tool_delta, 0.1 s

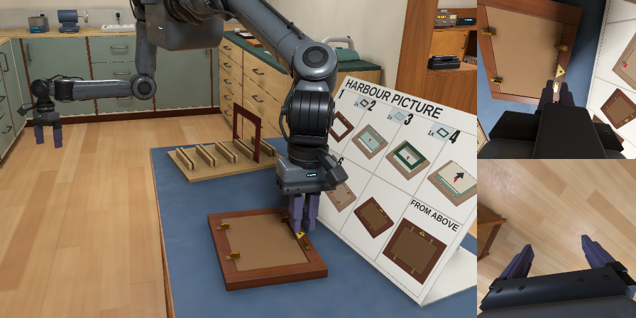R -725 584 1529, -2 99 -11, -88 3 48, 94. L 117 410 668, 0 100 0, 98 0 20, 16. Base. Camera 1319, 0 39 92, 100 0 0

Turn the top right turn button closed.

R500500500 L487502509500500500500
